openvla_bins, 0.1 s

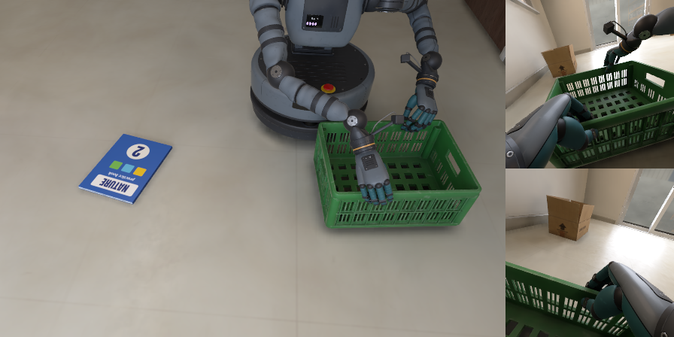R 360 76 1011, 42 74 53, -6 61 -79, 4, tips 15 34 124, 21 53 125, 4 53 125, -13 54 123, -29 56 110. L 488 -139 1209, -43 77 48, -12 -57 81, 4, tips 15 -36 124, 21 -54 126, 5 -55 125, -12 -56 122, -27 -59 109. Camera 954, 1 -68 -74

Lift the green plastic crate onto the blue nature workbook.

128 121 121 128 128 128 0 128 128 128 128 128 128 128 128 128 128 128 128 128 128 128 128 121 121 128 128 128 0 128 128 128 128 128 128 128 128 128 128 128 128 128 128 128
